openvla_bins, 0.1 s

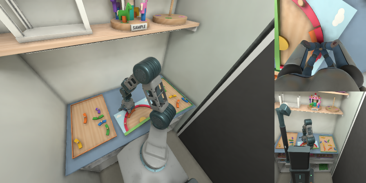R -78 170 844, 0 68 73, -22 -72 66, 7, tips 0 -12 157, 14 0 157, 0 14 158, -12 0 157. Base. Camera 783, 0 -69 -73

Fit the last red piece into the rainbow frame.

128 129 129 128 128 128 0 128 128 128 128 128 128 128 128 128 128 128 128 128 128 128
